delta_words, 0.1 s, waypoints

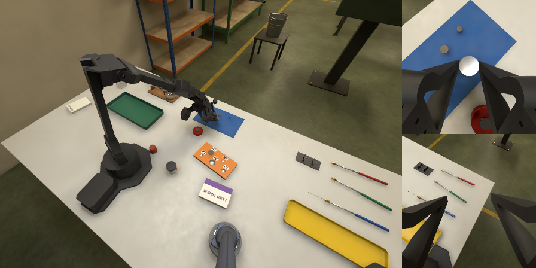R 672 438 94, 10 69 72, 99 -13 -2, 66. L 67 615 571, 54 84 9, 18 0 -98, 29. Camera 661, 0 79 61, 100 0 0

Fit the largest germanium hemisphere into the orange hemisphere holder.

R right 0 L left 9 up 28 near 50 tipaway 1 cw 7 tipright 1 close 3
